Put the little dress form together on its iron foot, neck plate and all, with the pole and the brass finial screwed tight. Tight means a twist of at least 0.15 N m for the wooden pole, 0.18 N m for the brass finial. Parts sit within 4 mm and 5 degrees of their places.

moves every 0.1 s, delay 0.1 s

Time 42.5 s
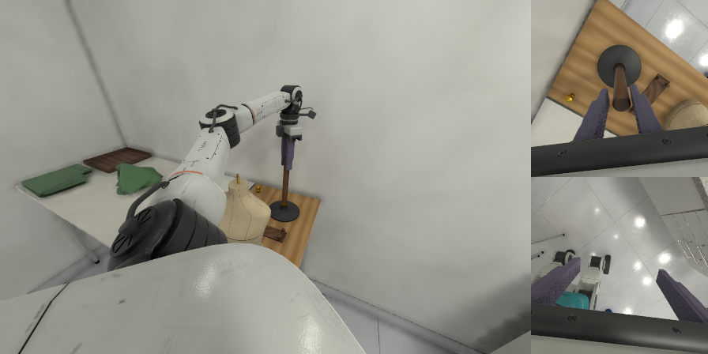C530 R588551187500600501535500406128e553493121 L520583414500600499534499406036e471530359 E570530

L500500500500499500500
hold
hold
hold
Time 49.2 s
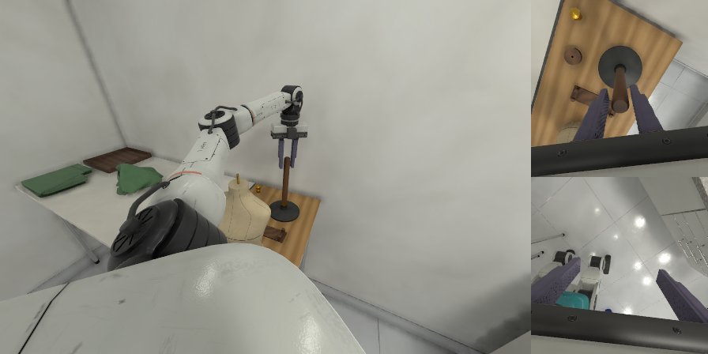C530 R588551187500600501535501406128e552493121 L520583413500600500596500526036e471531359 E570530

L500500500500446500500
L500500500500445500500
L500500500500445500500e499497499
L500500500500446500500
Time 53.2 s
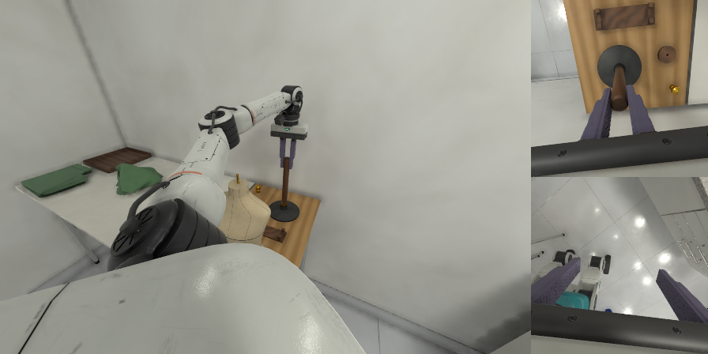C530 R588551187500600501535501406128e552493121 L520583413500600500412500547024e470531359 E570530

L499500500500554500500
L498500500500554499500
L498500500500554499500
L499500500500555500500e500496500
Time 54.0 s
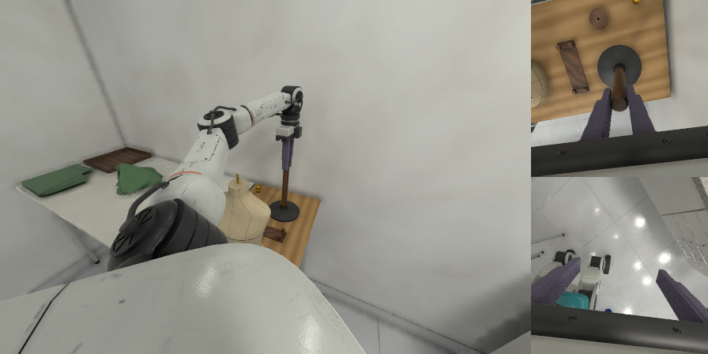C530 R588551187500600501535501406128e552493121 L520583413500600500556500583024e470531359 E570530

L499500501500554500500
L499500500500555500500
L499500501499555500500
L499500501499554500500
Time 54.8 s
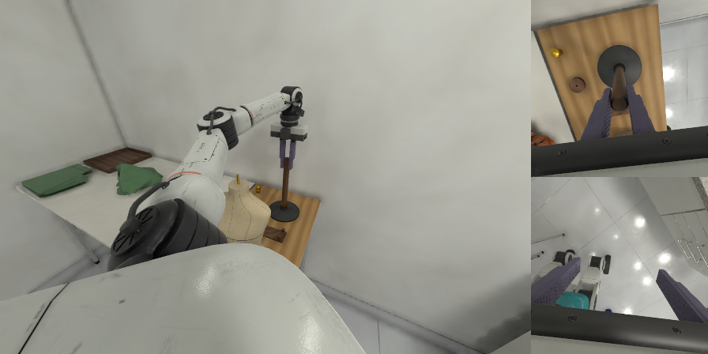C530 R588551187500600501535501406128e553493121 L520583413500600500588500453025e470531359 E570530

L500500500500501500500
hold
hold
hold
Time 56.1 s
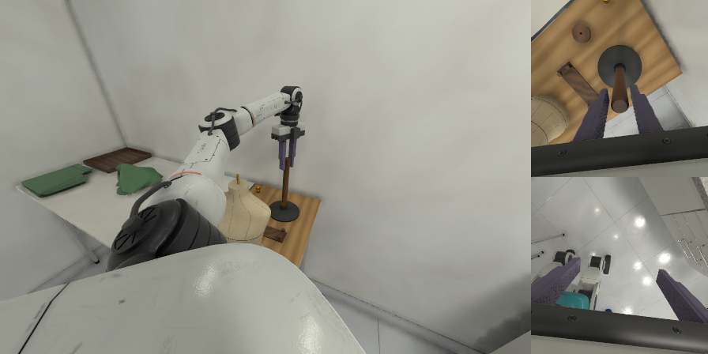C530 R588551187500600501535500406128e553493121 L520583413500600499573500568036e471532359 E570530

L500499500500447500500
L500500500500447500500
L500500500500447500500
L500500500500447500500
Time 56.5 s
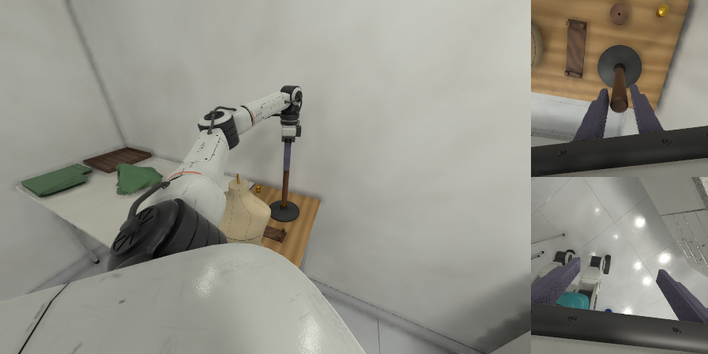C530 R588551187500600501535501406128e552493121 L520583413500600500500500600036e470531359 E570530

L500500500500448500500
L500500500500448500500e501497501
L500500500500447500500
L500500500500447500500
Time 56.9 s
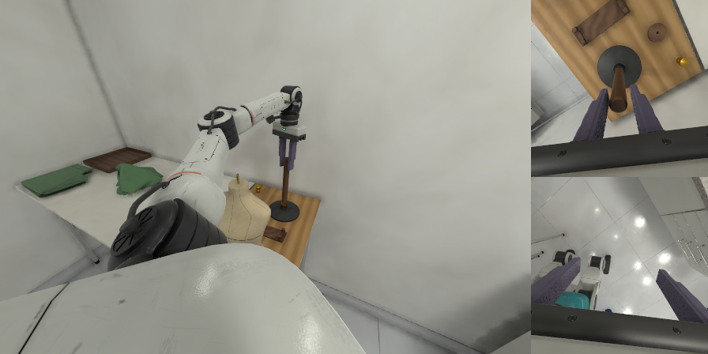C530 R588551187500600501535500406128e552493121 L520583413500600500428500569036e470531359 E570530

L500500500500447500500
L500500500500447501500
L500500500500447501500
L500500500500447500500
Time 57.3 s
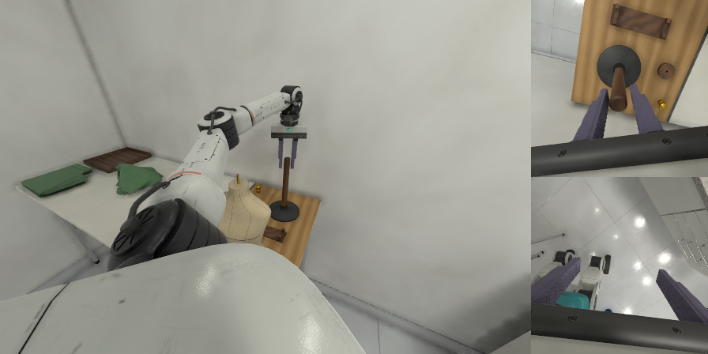C530 R588551187500600501535500406128e553493121 L520583413500600500400500494036e470531359 E570530

L500500500500447500500e499496499
L500500500500447500500
L500499500500447500500
L500500500500447500500
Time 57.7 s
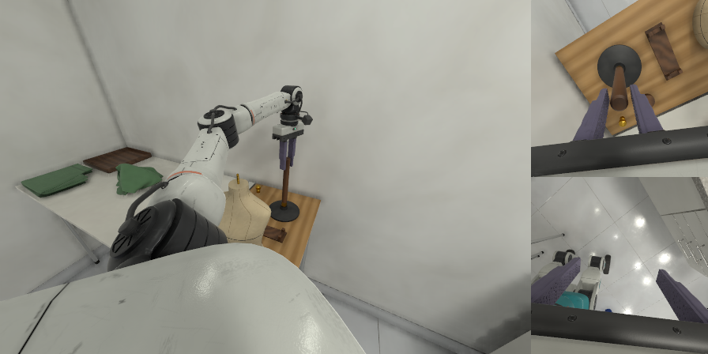C530 R588551187500600501535501406128e552493121 L520583413500600500436500423036e470530359 E570530

L500501500500447500500
L500501500500451500464
L500500500500467500500
L500499500499485500500
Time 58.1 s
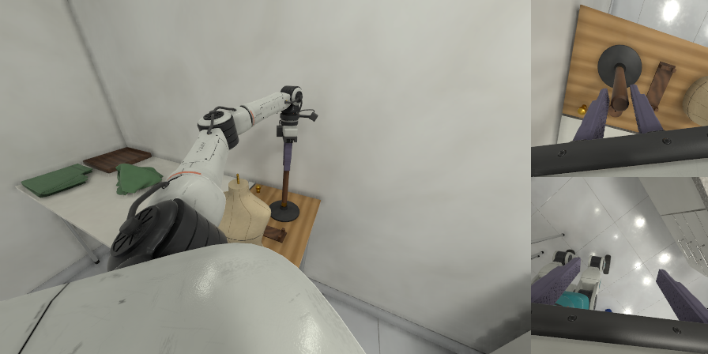C530 R588551187500600501535500406128e553493121 L520583413500600500506500400036e470531359 E570530

L500500500499495500500
L500500500500499500500
hold
hold
hold
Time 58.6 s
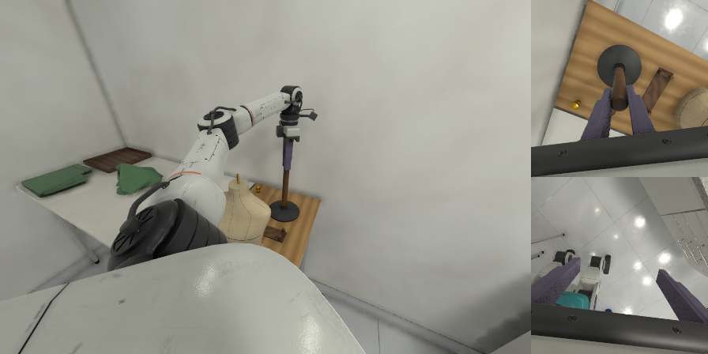C530 R588551187500600501535501406128e552493121 L520583413500600500514500401024e470531359 E570530

hold
L500500500500525500500
L500500500500549500500
L500500500500556500500
L500500500500557500500
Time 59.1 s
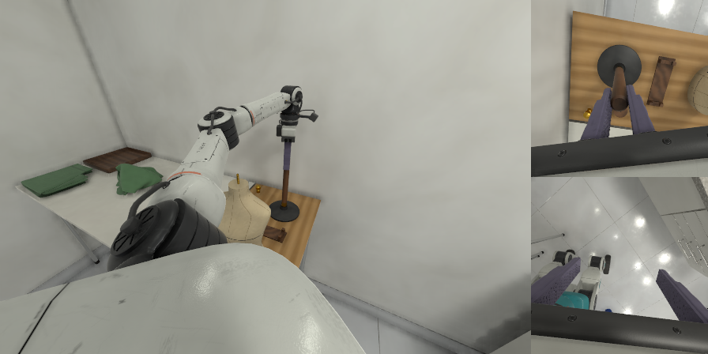C530 R588551187500600501535500406128e553493121 L520583413500600500477500403024e470531359 E570530

L500500500500558500500e499497499
L500500500500558500500
L500500500500557500500
L499500500500557500500
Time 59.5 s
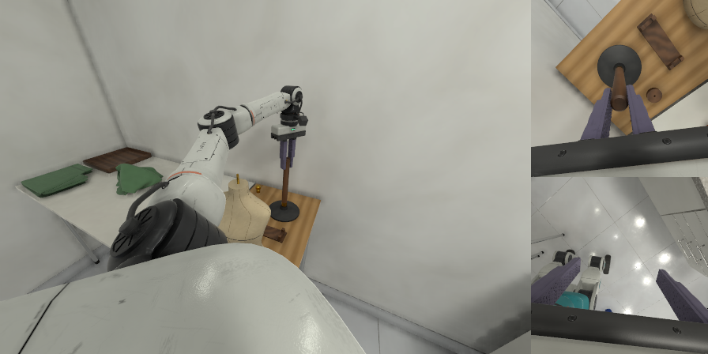C530 R588551187500600501535500406128e552493121 L520583413500600500410500456024e470531359 E570530

L499500500500558500500
L499500499500558500500
L499500499500557500500
L499500500500557500500
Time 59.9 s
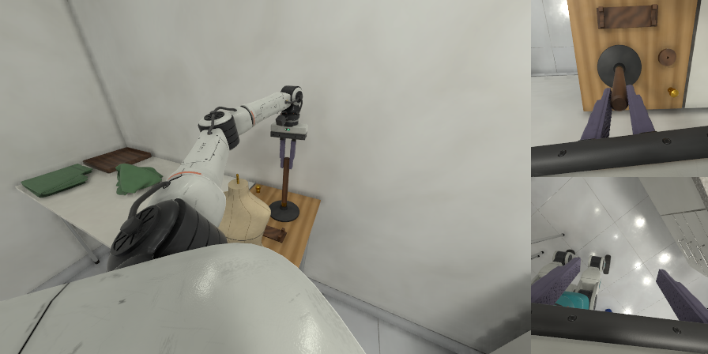C530 R588551187500600500535500406128e552493121 L520583413500600500409500542024e470531359 E570530

L499500500500557500500e500497500
L498500500500557500500
L498500500500557500500
L498500500500557500500
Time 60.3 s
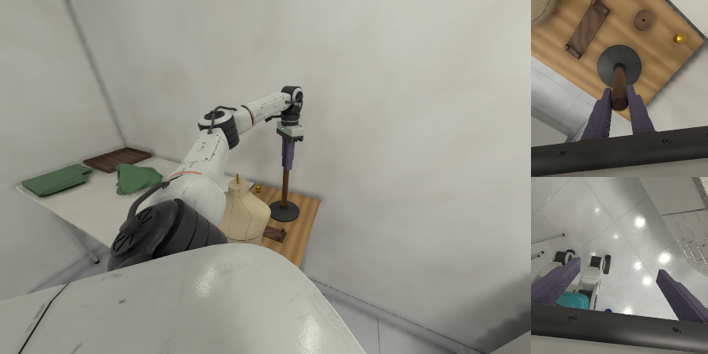C530 R588551187500600501535501406128e552493121 L520583413500600500475500597024e470531359 E570530

L498500500500557500500
L498500501500558500500
L498500501500558500500
L498500501500557500500e500497500
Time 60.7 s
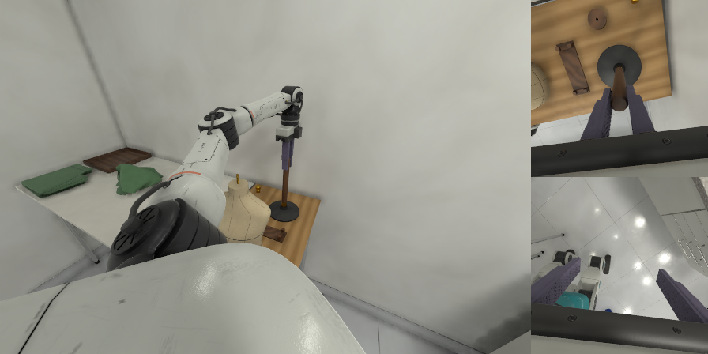C530 R588551187500600501535501406128e552493121 L520583413500600500559500580024e470532359 E570530

L498500501500557500500
L499500501500557500500
L499500501500557500500
L499500501500554500512
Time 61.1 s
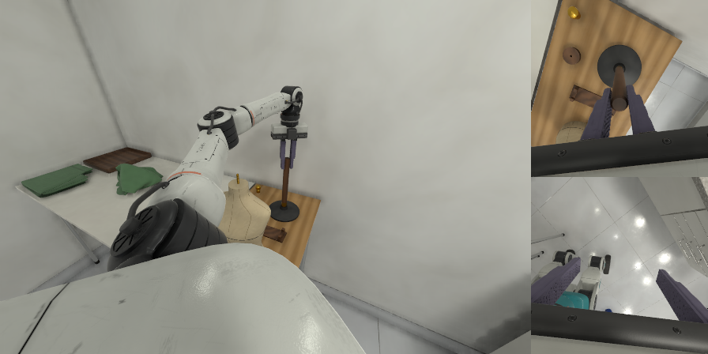C530 R588551187500600501535501406128e552493121 L520583413500600500600500505024e470531359 E570530

L499500501500536500500
L499500501500516500500
hold
hold
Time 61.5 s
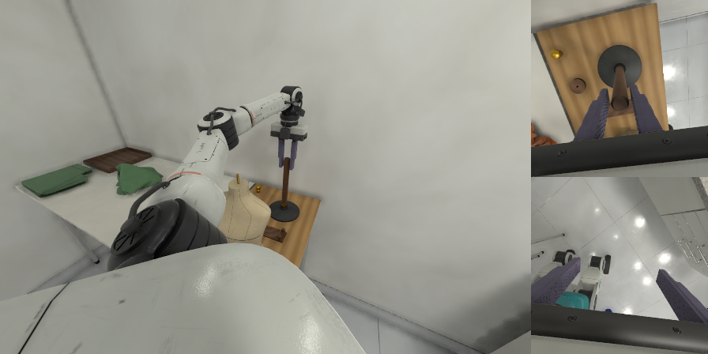C530 R588551187500600501535501406128e552493121 L520583413500600500587500451036e470532359 E570530

hold
hold
hold
L500500500500477500500
L500500500500453500500
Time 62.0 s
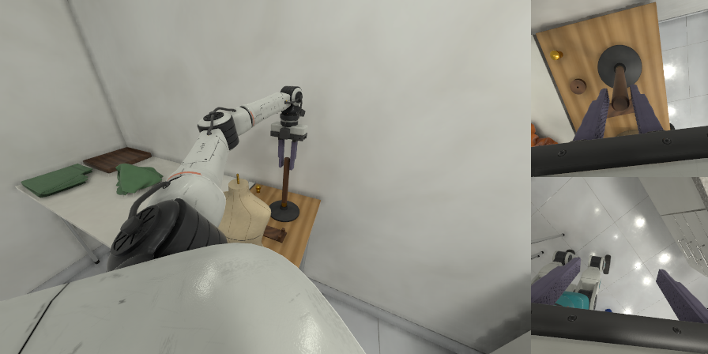C530 R588551187500600501535500406128e552493121 L520583413500600500590500455036e470532359 E570530

L500500500500445500500e500498500
L500500500500445500500
L500500500500445500500
L500500500499445500500
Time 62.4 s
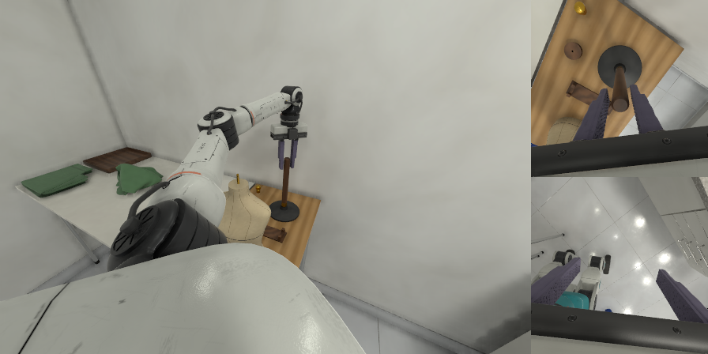C530 R588551187500600501535500406128e553493121 L520583413500600500593500536036e470531359 E570530

L500500500500445500500
L500500500500445500500
L500500500500445500500e499496499
L500500500500445500500
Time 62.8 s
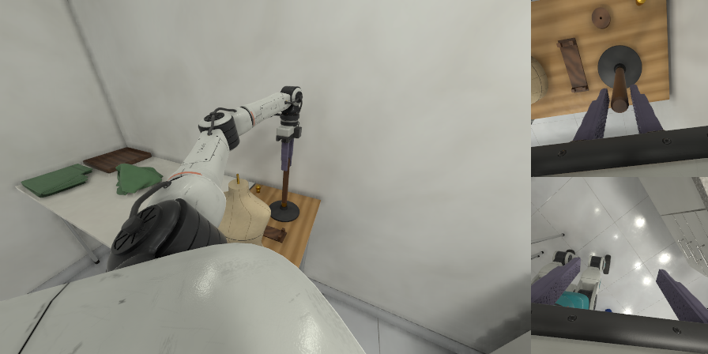C530 R588551187500600501535500406128e552493121 L520583413500600499534501594036e470532359 E570530

L500499500500446500500
L500500500500446500500
L500501501500445500500
L500500500500445500500
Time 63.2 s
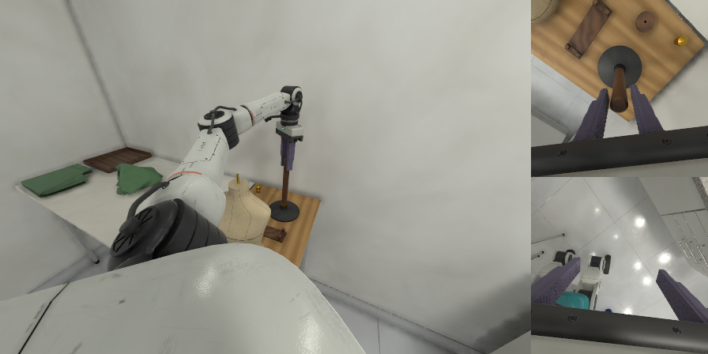C530 R588551187500600501535501406128e552493121 L520583413500600499452501588036e470531359 E570530

L500500500500445500500
L500500500500445500500
L500500500500445501500
L500500500500445501500e500497499
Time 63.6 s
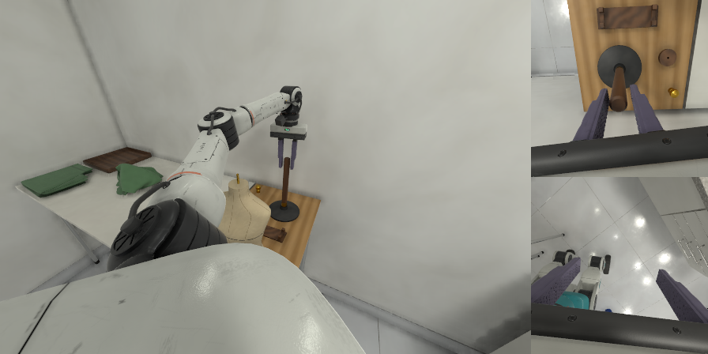C530 R588551187500600501535501406128e552493121 L520583413500600500402501522036e470531359 E570530

L500500500500445500500
L500499500500445500500
L500500500500445500500
L500500500500445500500
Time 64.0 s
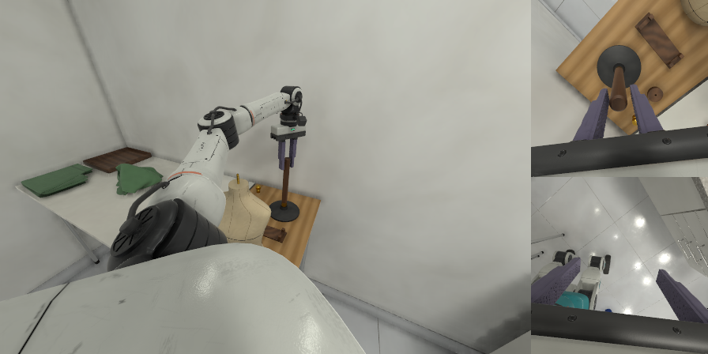C530 R588551187500600500535500406128e553493121 L520583413500600500419500441036e470531359 E570530

L500501500500445500500
L500500500500449500464
L500500500499466500500
L500500500499484500500
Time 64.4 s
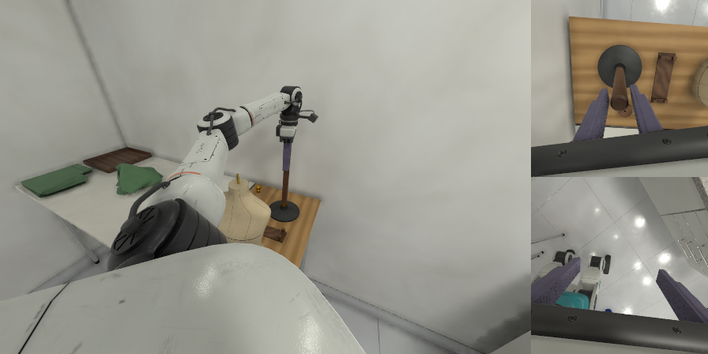C530 R588551187500600501535500406128e552493121 L520583413500600500484500401036e470532359 E570530

hold
hold
hold
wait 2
L500500500500523500500e499496499
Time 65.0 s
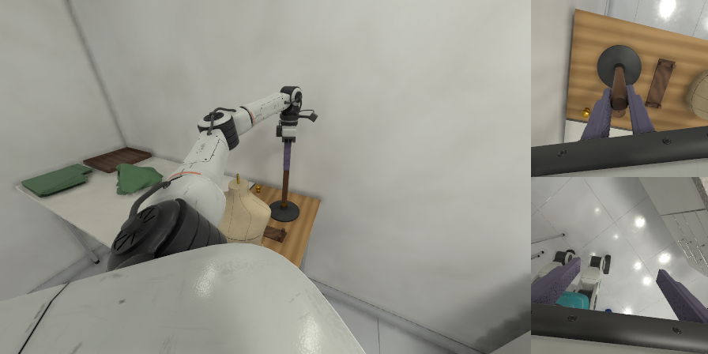C530 R588551187500600501535501406128e553493121 L520583413501600500492500400024e470532359 E570530

L500500500500547500500
L500500500500555500500
L500500500500555500500
L500500500500555500500
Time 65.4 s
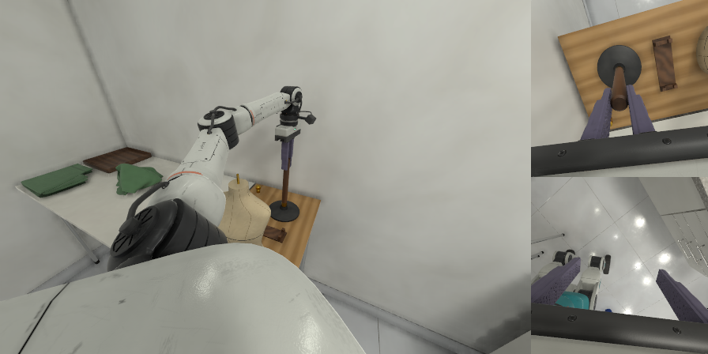C530 R588551187500600501535500406128e552493121 L520583413500600500440500420024e470531359 E570530

L500500500500555500500
L500500499500555500500
L500500499500555500500
L499500499500555499500e499498501
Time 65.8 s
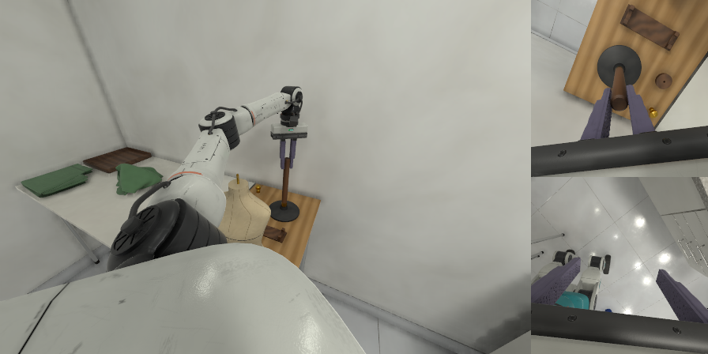C530 R588551187500600500535500406128e552493121 L520583413500600500400500493024e471531359 E570530

L499500499500555499500
L499500499500555500500
L499500500500555500500
L498500500500554499500
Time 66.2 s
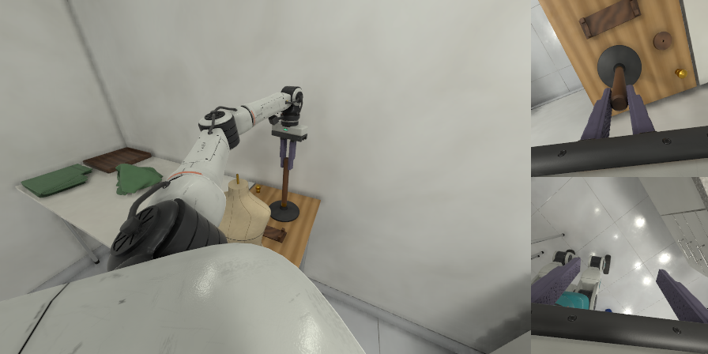C530 R588551187500600500535500406128e552493121 L520584413500600500429500570024e471531359 E570530

L498500500500554499500
L498500500500555499500
L498500500500555499500e497499500
L498500500500555500500
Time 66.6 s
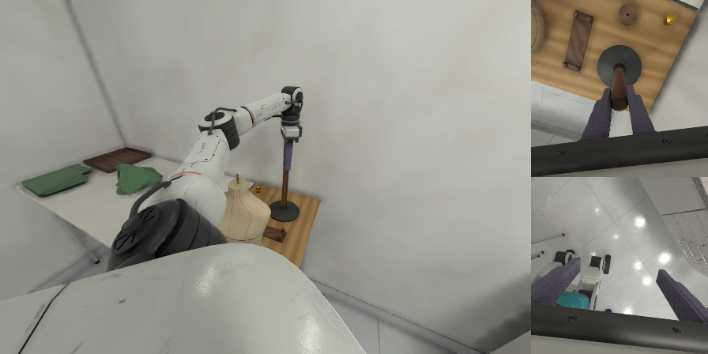C530 R588551187500600501535501406128e552493121 L520584413500600500505500600024e470532359 E570530

L499500500500555500500
L498500501499555500500
L498500501499554499500
L498500501500554500500
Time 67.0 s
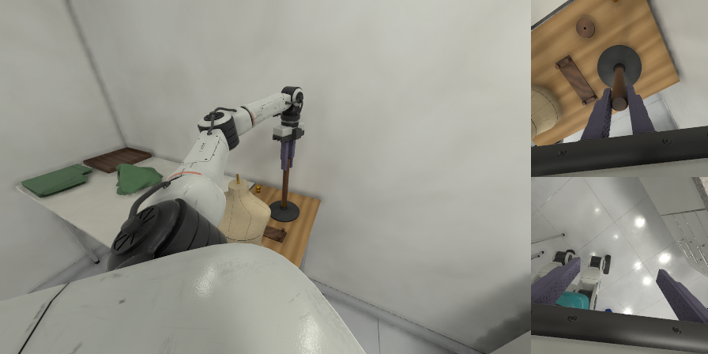C530 R588551187500600501535501406128e552493121 L520584413500600500579500562024e470532359 E570530

L499500501500555500500e499497499
L499500501500555500500
L499500501500551500512
L499500501499534500500
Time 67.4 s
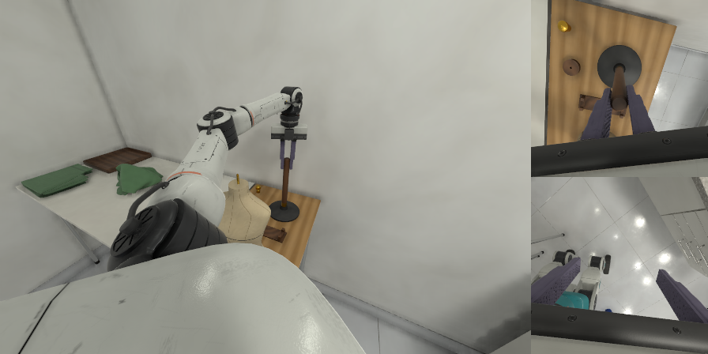C530 R588551187500600501535501406128e552493121 L520584413500600500598500482024e470531359 E570530

L499500501499516500500
hold
L500500500
L500500500500500500500
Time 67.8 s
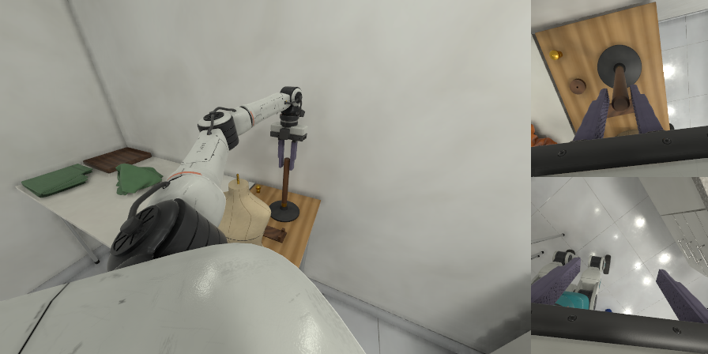C530 R588551187500600501535500406128e553493121 L520584413500600499587499451036e470531359 E570530

hold
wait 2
L500500500500476500500
L500500500500452500500
L500500500500445500500
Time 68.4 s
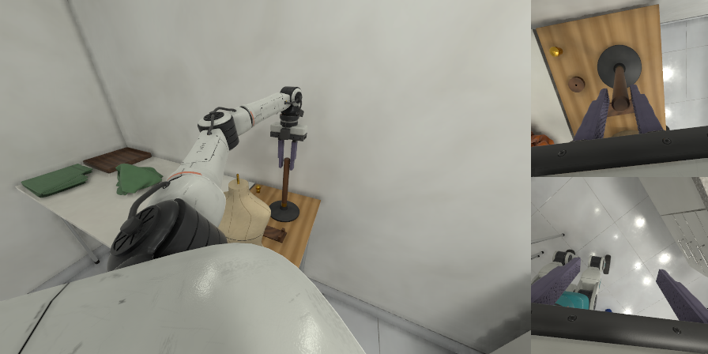C530 R588551187500600501535501406128e553493121 L520584413500600500594499465036e470531359 E570530

L500500500500445500500
L500500500500445500500e500496500
L500500500500445500500
L501499500500445500500
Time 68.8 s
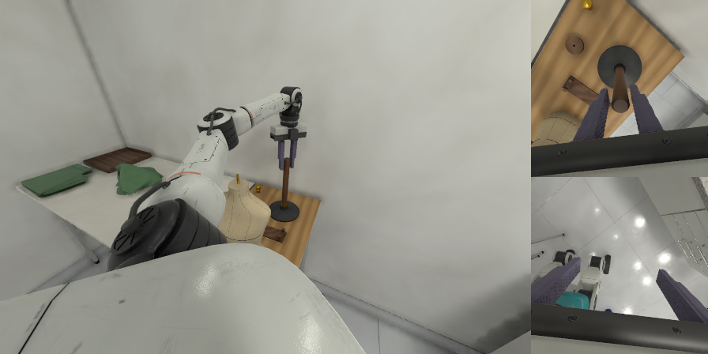C530 R588551187500600501535500406128e553493121 L520584413500600500588500547036e470531359 E570530

L500500500499444500500
L500500500499444500500
L500500500500445500500
L500500500500445500500
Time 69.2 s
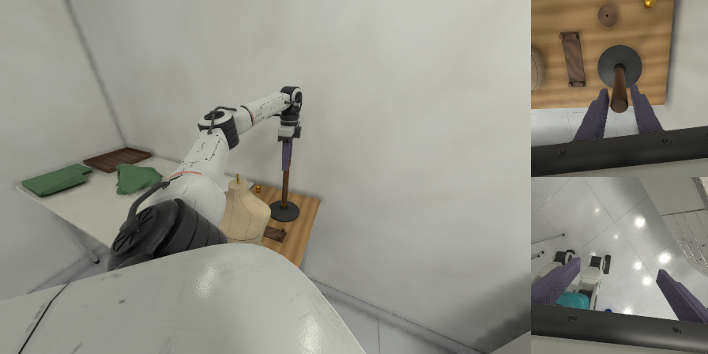C530 R588551187500600501535500406128e552493121 L520584413500600499522501598036e470531359 E570530

L500500500500445500500
L500500500500445501500
L500500500500445501500e500498499
L500500500500444500500
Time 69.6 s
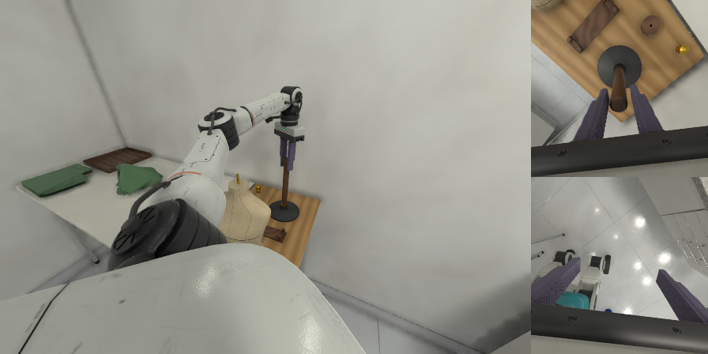C530 R588551187500600501535500406128e553493121 L520584413500600500441500581036e470532359 E570530

L500500500500444500500
L499501500500445500500
L500500500500445500500
L500500500500445500500e501497501
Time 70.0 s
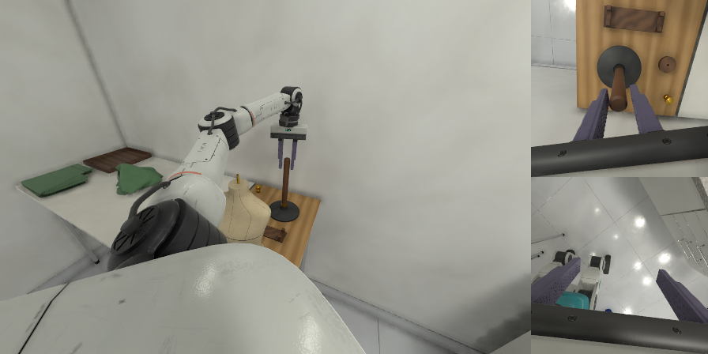C530 R588551187500600500535500406128e552493121 L520584413500600500400500508036e470532359 E570530

L500500500500445500500
L500499500500445500500
L500500500500444501500
L500500500500444501500
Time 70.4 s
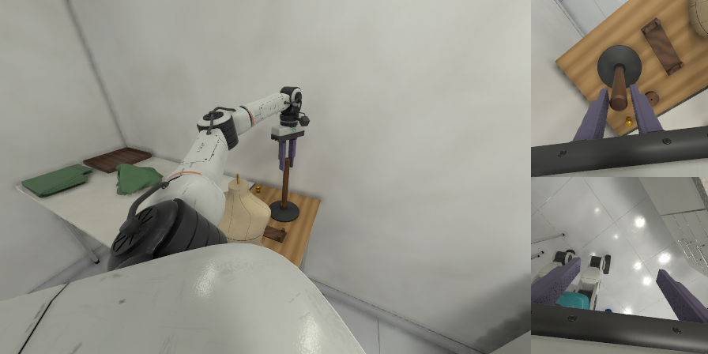C530 R588551187500600501535500406128e553493121 L520584413501600500428500431036e470531359 E570530

L500500500500448500464
L500500500500466500500
L500500500500485500500
L500500500500495500500
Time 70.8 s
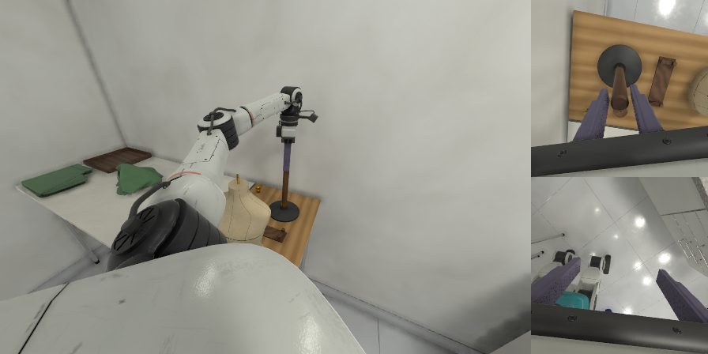C530 R588551187500600501535501406128e553493121 L520584413500600500492500400036e470532359 E570530

hold
hold
hold
hold
L500500500500521500500
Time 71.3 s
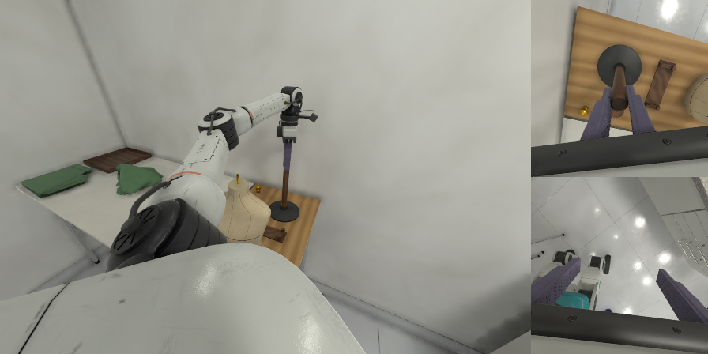C530 R588551187500600501535501406128e553493121 L520584413500600500496500400024e470532359 E570530

L500500500500543500500e499496499
L500500500500550500500
L500500500500550500500
L500500500500550500500
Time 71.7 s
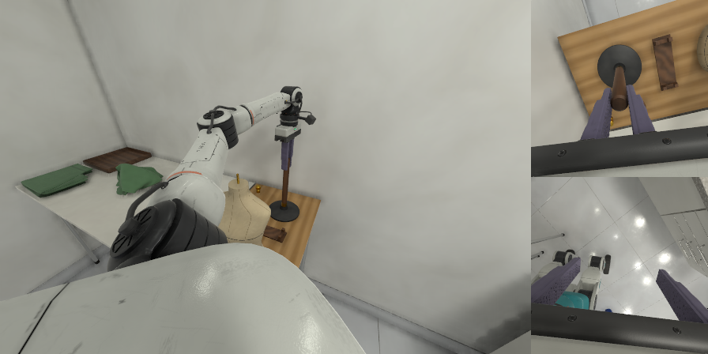C530 R588551187500600501535501406128e552493121 L520583413500600500439500421024e470531359 E570530

L500500500500550500500
L500500500500550500500
L500500500500549500500
L499500499500549500500
